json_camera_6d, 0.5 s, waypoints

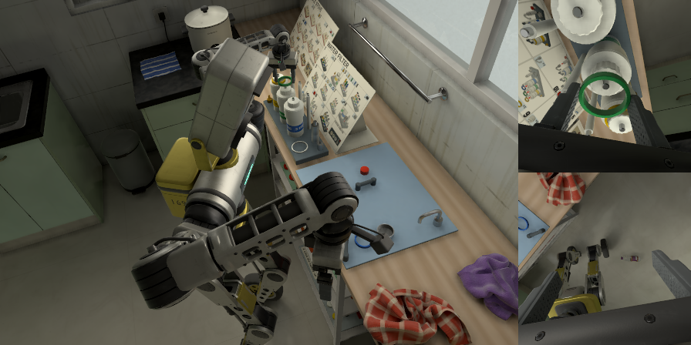R 136 176 742, 12 67 73, -26 74 -63, 110. L 103 -374 1568, 15 57 81, -96 -10 25, 59. Base. Camera 1158, -12 -67 -74
{"right": {"position": [0.136, 0.176, 0.742], "rotation": [0.958, 0.117, -0.264, -0.262, 0.735, -0.625], "gripper": 0.110}, "left": {"position": [0.103, -0.374, 1.568], "rotation": [-0.221, 0.816, -0.534, -0.964, -0.100, 0.246], "gripper": 0.059}, "base": [0.000, 0.000, 0.000]}

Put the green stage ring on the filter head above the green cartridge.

{"right": {"position": [0.136, 0.176, 0.742], "rotation": [0.958, 0.117, -0.263, -0.262, 0.735, -0.625], "gripper": 0.110}, "left": {"position": [0.104, -0.365, 1.578], "rotation": [-0.221, 0.816, -0.534, -0.964, -0.100, 0.246], "gripper": 0.053}, "base": [0.000, 0.000, 0.000]}
